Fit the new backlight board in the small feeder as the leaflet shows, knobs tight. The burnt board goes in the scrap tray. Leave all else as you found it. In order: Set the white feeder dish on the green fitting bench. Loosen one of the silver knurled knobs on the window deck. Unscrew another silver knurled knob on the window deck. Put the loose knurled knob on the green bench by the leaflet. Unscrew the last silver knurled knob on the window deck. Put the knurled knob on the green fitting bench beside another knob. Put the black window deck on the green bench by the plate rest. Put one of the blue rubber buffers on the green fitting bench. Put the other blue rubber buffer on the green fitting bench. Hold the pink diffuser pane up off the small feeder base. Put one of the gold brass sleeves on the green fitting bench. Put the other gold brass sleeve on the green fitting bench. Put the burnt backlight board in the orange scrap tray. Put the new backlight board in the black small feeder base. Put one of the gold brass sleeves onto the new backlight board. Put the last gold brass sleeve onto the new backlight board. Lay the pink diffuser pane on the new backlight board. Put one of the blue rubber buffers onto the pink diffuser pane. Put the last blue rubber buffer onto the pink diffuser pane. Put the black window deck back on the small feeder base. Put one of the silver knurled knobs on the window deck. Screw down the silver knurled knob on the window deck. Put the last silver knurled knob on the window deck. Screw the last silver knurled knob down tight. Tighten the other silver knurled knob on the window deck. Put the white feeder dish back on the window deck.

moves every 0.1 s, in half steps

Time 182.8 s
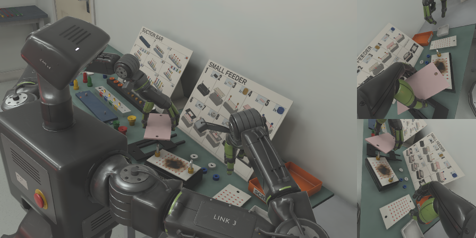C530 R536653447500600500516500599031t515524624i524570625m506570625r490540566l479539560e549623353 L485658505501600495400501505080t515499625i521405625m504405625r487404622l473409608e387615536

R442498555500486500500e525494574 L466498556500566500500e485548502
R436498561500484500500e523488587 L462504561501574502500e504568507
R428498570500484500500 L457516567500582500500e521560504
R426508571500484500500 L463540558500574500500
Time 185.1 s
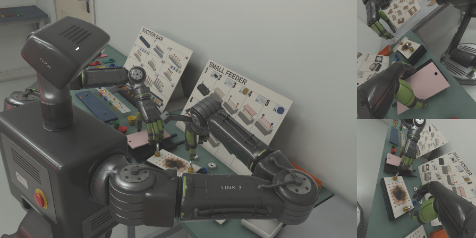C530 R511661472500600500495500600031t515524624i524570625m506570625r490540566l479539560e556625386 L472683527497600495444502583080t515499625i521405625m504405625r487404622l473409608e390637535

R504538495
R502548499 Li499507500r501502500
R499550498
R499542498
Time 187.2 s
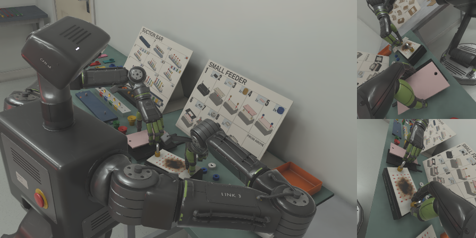C530 R511677472500600500494500600012t515532624i524558625m506559625r490540565l478539559e555634384 L472683527497600495444502583080t515500625i521405625m504405625r488405621l473409608e390637535

Rt501508498m500495498r500500497
Rt501506499i499496499m500496499r500500497l501501497
R499494498t501505499r500500497
R499482498r500500497l500500498
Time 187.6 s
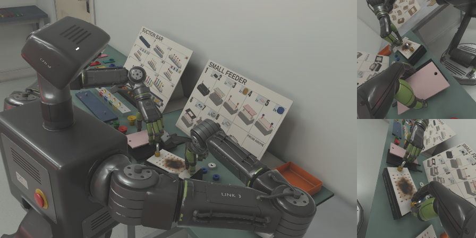C530 R511677472500600500494500600010t515533624i524558625m506558625r490540562l479540556e555633384 L472683527496600495444502583080t515500625i521405625m504405625r488405621l473409608e390637535

R499470498r500500497l500500498
R499458498
R499448498r500501498l500501498
R498444501500496500500e503468505
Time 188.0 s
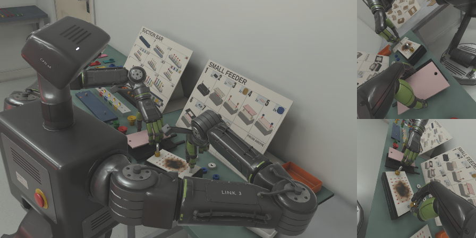C530 R511668472500600500494500600010t515533624i524558625m506558625r490540558l479540553e556630384 L472683527496600495444502583080t515500625i521405625m504405625r488405621l473409608e390637535

R500446512500488500500
R505454542500462500500r499501499l500501499
R509470575500436500500 L499496498
R510496592500422500500 Li500507501r499502500
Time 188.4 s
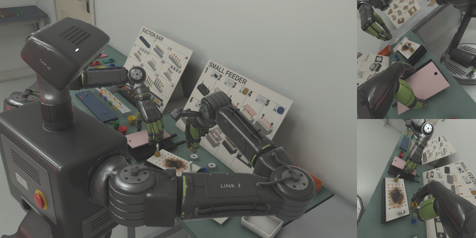C530 R512659481500600500468500595010t515532624i524557625m506557625r490542557l478542552e555626392 L471683527497600496444502583080t515500625i521405625m504405625r488405621l473409608e390637535

R509524591500422500500t501508497r500501499
R508558570503438501500t501509497i499495498m500496498l500500499
R507584545504458500500t501510497m500495498r500501499
R505594523502476499500t501509498
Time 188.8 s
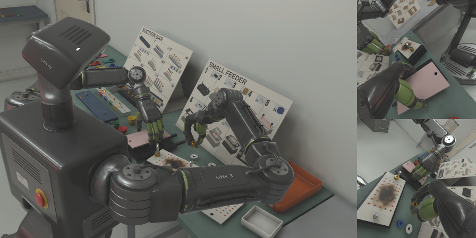C530 R514671496499600499429500571010t515533623i524557625m506557625r490542556l478542551e551635410 L471683527496600495444502583080t515500625i521405625m504405625r487405621l473409608e390637535

R502590511502488499500e488542512
R502574503e493528504
R500552500t502508498m500496498e494526499
R500534500502500499500t501506499i499497499m500497499e496518500
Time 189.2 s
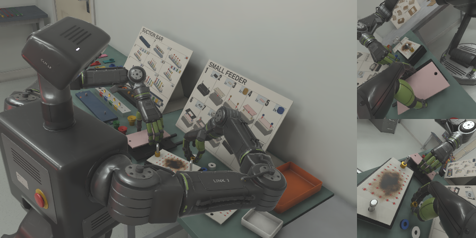C530 R515686498499600499425500567010t515533624i524557625m506557625r490543556l478542551e549642411 L471683527497600495444502583080t515500625i521405625m504405625r487405621l473409608e390637535

R501526497
R501512497t501506498
hold
hold
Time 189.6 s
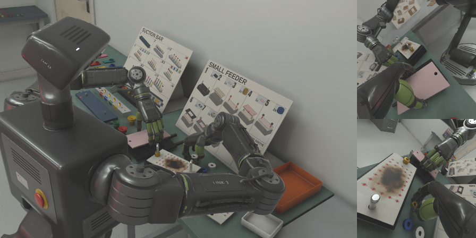C530 R515691498500600500425500566010t515532624i524557625m506558626r490543556l478542551e548643411 L471683527497600495444502583080t515500625i521405625m504405625r487405621l473409608e390637535

hold
Rt501505499i499497499m500498499
Rt500502500i500499500m500499500
Rt500499500i500501500m500501500
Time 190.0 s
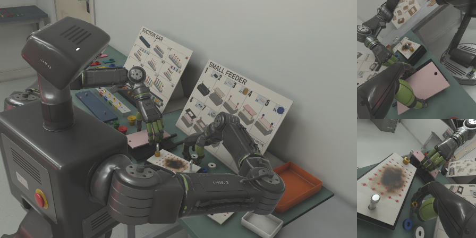C530 R515691498500600500425500566011t515532624i524558625m506558626r490543556l478542551e549643411 L471683527497600495444502583080t515500625i521405625m504405625r487405621l473409608e390637535

R499496498t500497500i500503500m500503500
Rt500495500i500505500m500505500
Rt500491500i500512500m500512500r500500503l501498504
Rt500495500i500509500m500510500r500499504l500499503
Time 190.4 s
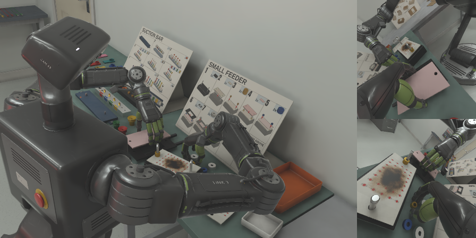C530 R514691498500600500425500566023t515526624i524564625m506564626r490542557l478541552e548643411 L471683527497600495444502583080t515500625i521405625m504405625r487405621l473409608e390637535

Rr500498507l501498506
Rr500499504l500499503
Rr500501503l500500503
R501496497r500500502l500500502
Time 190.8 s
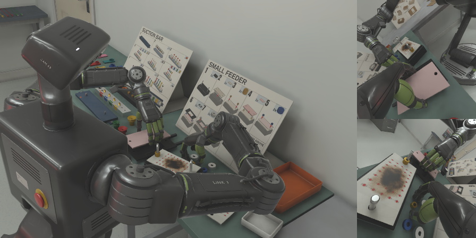C530 R514691498500600500425500566031t515524624i524569625m506571626r490541563l478539557e549643411 L471683527497600495444502583080t515500625i521405625m504405625r487405621l473409608e390637535

R501486497r500500502
R499470498 Lt499489500i500508501r501502500
R498448497r500500501l501500501
R498430497500502500500r500499501
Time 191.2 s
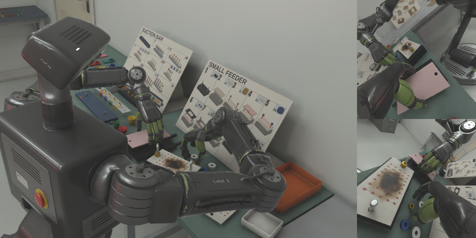C530 R514685498500600500425500566031t515524624i524569625m506571626r490541565l478539559e549641411 L471683527497600495444502583080t515500624i521406625m504405625r488405621l473409608e390637535

R492414495500506500500
R482404494500512500500r500499501
R466404490500524500500e508444497
R448418488500536500500
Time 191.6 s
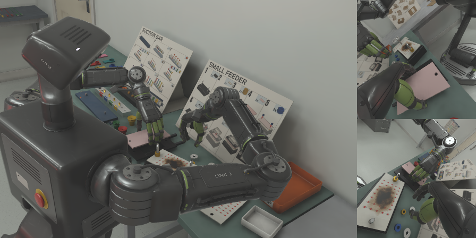C530 R511666497500600500432500574031t515524624i524569625m506571626r490540566l479539559e551631411 L472683527496600495444502583080t514500624i521406625m504405625r488405621l473409608e390637535

R431448484500550500500
R418476482498560501500
R416494482498564501500
R418500482501562502500 Lt501487501i500506501m500503501
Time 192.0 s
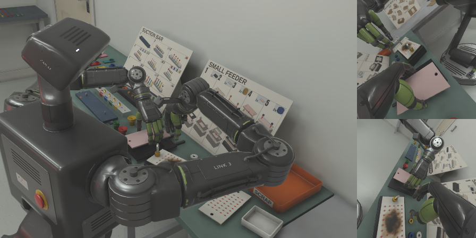C530 R497659495500600500462500593031t515524624i524569625m506571626r490540566l479539559e550622413 L471683527497600495444502583080t514500624i521406625m504405625r488405621l473409608e390637535

R434506484501550502500
R456510490501534502500
R477508493498518501500
R492502495500508500500
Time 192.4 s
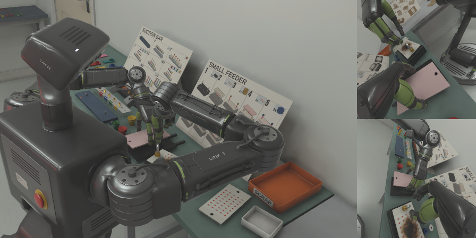C530 R484661492500600500494500600031t515524624i524569625m506571626r490540566l479539559e546619420 L471683527497600495444502583080t515500624i521405625m504405626r488405621l473409608e390637535

R498498497500502500500
hold
R501498497
R501506497
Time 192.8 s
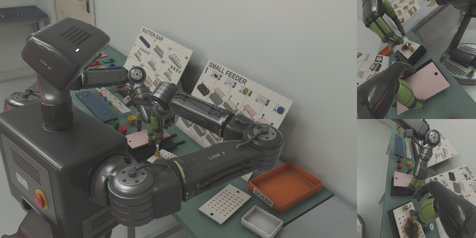C530 R484661492500600500495500600031t515524624i524569625m506571626r490540566l479539559e546619421 L471683527497600495444502583080t515500624i521405625m504405626r488405621l473409608e390637535

R501518497500498500500
R501534497
R501546497
R499548498
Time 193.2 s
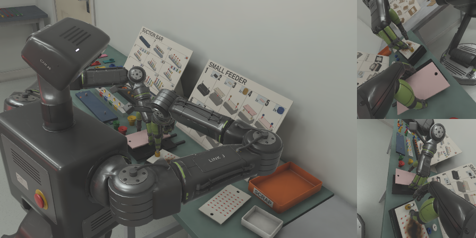C530 R484668492500600500494500600031t515524624i524569625m506571626r490540566l479539559e547623421 L471683527497600495444502583080t515500624i521405625m504405626r488405621l473409608e390637535

R501544497
R501534497
R501526497
R499514498
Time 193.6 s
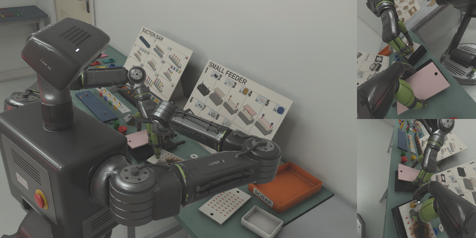C530 R484676492500600500494500600031t515524624i524569625m506571626r490540566l479539559e547629420 L471683527497600495444502583080t515500624i521405625m504405626r488405621l473409608e390637535

R501504497
R501500497
hold
Rt500501500i500498500m500497499
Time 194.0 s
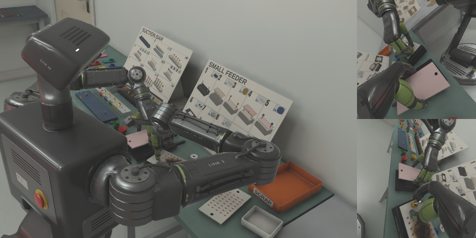C530 R484677492500600500494500600031t515524624i524569625m506571626r490540566l479539559e547629420 L471683527497600495444502583080t515500624i521405625m504405626r488405621l473409608e390637535

Rt500504500i500496500m500494499 Li500507501m500504500r499502501
Ri500496500m500495500
Rt500504500i500495500m500496500
Rt500503500i500495500m500496500
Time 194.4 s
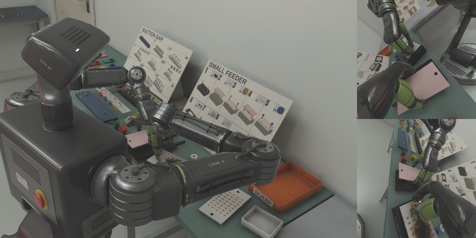C530 R484677492500600500494500600022t515528624i524565625m506565625r490540566l479539559e547629420 L471683527497600495444502583080t515500624i521405625m504405626r487405622l473409608e390637535

Rt500503500i500495500m500495500 Lt499488501r500501500
Rt500503500i500495500m500496500
Rt500503500i500495500m500495500
Rt500503500i500495500m500495500
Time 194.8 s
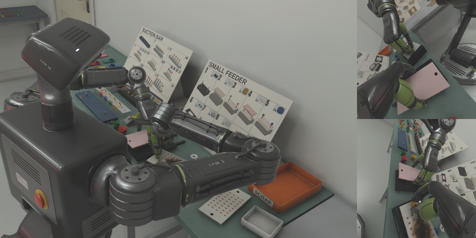C530 R484677492500600500494500600013t515531624i524559626m506560626r490540566l479539559e547629420 L471683527497600495444502583080t515500625i521406626m504405626r487405622l473409608e390637535

Rt500504500i499500500m500501500
Rt500503499i499498499m500499499
Rt501507498i499496498m500496498r500501498l500500499
Rt501509497i499494498m500494497r500500497l500500497
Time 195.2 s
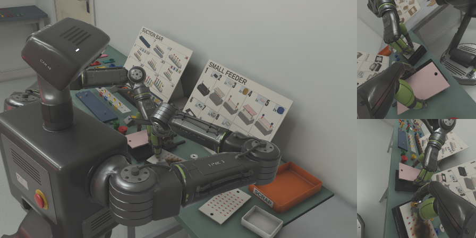C530 R484677492500600500494500600012t515533624i524558625m506560626r490540566l479539559e547629420 L471683527497600495444502583080t514500625i521406626m504405626r487405622l473409608e390637535

Rt501506498i499496499m500495498r500500497
R501496497r500500497l501501497
R501486497r500500497
R501472497r500500497l501501498
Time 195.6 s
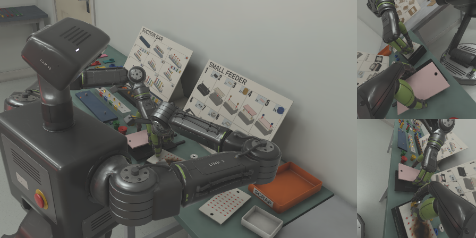C530 R484676492500600500494500600011t515533624i524558626m507559625r490540561l479540555e547629420 L471683527497600495444502583080t514500625i521406626m504405626r487405622l473409608e390637535

R500460496r500500497l500500498
R498450497
R502446499500496500500t500506499r500501498l500500498e502462496
R506444501500492500500
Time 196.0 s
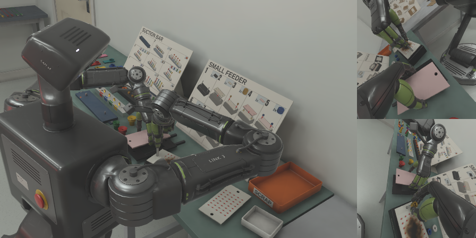C530 R484665493500600500492500600011t515532624i524558626m507559625r490541558l479540553e547623420 L471683527497600495444502583080t514500625i521406626m504405626r487405622l473409608e390637535

R526452512500474500500e507472481
R549464526500450500500r500501499l500501499e514490470 Lt501487501r501501500
R565484537501436502500t500508497e511510477
R567508541501434502500t500509497i499496498m499495498r499501499
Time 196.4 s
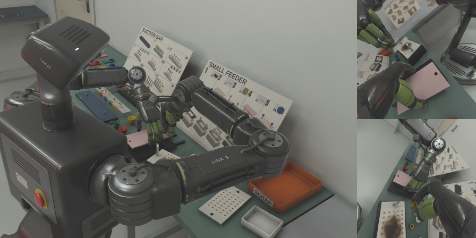C530 R493659498500600499463501593011t515533624i523557625m507559625r490542557l478541552e549620416 L471683527497600495444502583080t515500625i521405626m504405626r488405622l473409608e390637535

R562524539503434501500t501510497i499495498r499501499
R549552531503446501500
R536580520502460499500r500501499
R523594511502476499500
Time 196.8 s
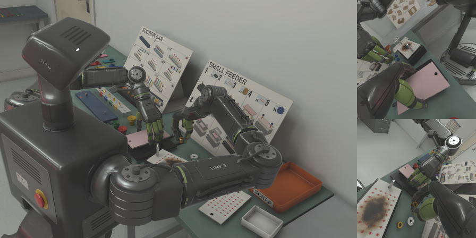C530 R505673505499600500428500570010t515533624i523557625m506559625r490543556l478541551e547631419 L471683527497600495444502583080t515500625i521405626m504405626r488405622l473409608e390637535

R512590504502486499500
R506572501e492536503
R502552499t500506498i500497499m500496498e496520500
R501536497
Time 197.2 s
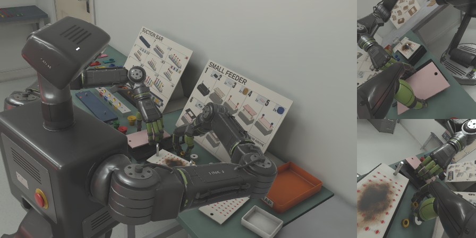C530 R506688506499600500425500567011t515533624i524557625m506559625r490543556l478541551e545639420 L471683527497600495444502583080t515500625i521405626m504405626r488405622l473409608e390637535

R501526497
R501512497
R499502498
hold
hold
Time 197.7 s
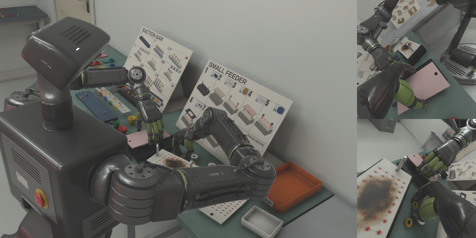C530 R506691506500600500425500567011t514532624i524557625m506559625r490543556l478541551e545641419 L471683527497600495444502583080t515500625i521405626m504405626r488405622l473409608e390637535

R501498497500498500500t501506499i499498500m500497499
Rt500502500i500499500m500499500
R499496498500500500500t500499500i500501500m500501500
Rt500497500i500503500m500503500
